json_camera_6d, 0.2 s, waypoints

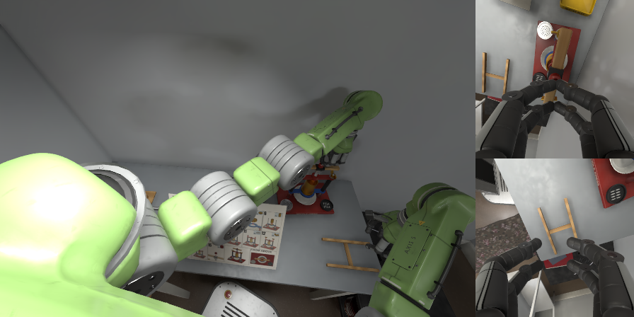R 438 260 585, 0 64 77, 39 -71 59, 34, tips 18 -25 147, 18 25 147, -18 26 147, -18 -25 147. L 348 10 712, 0 63 77, -16 -76 63, 0, tips 18 7 146, 18 -5 144, -18 -6 146, -18 5 146. Base. Head 28 50. Camera 854, 0 -64 -77
{"right": {"position": [0.438, 0.260, 0.585], "rotation": [-0.920, -0.300, 0.251, 0.391, -0.705, 0.591], "gripper": 0.034, "thumb": [0.018, -0.025, 0.147], "index": [0.018, 0.025, 0.147], "middle": [-0.018, 0.026, 0.147], "ring": [-0.018, -0.025, 0.147]}, "left": {"position": [0.348, 0.010, 0.712], "rotation": [-0.988, 0.122, -0.099, -0.157, -0.763, 0.627], "gripper": 0.000, "thumb": [0.018, 0.007, 0.146], "index": [0.018, -0.005, 0.144], "middle": [-0.018, -0.006, 0.146], "ring": [-0.018, 0.005, 0.146]}, "base": [0.000, 0.000, 0.000], "head": [0.488, 0.876]}

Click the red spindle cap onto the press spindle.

{"right": {"position": [0.439, 0.259, 0.587], "rotation": [-0.920, -0.301, 0.250, 0.391, -0.703, 0.593], "gripper": 0.034, "thumb": [0.018, -0.025, 0.147], "index": [0.018, 0.025, 0.147], "middle": [-0.018, 0.025, 0.147], "ring": [-0.018, -0.025, 0.147]}, "left": {"position": [0.348, 0.010, 0.713], "rotation": [-0.987, 0.121, -0.101, -0.158, -0.758, 0.632], "gripper": 0.013, "thumb": [0.018, 0.018, 0.147], "index": [0.018, -0.017, 0.146], "middle": [-0.018, -0.017, 0.146], "ring": [-0.018, 0.017, 0.146]}, "base": [0.000, 0.000, 0.000], "head": [0.486, 0.875]}
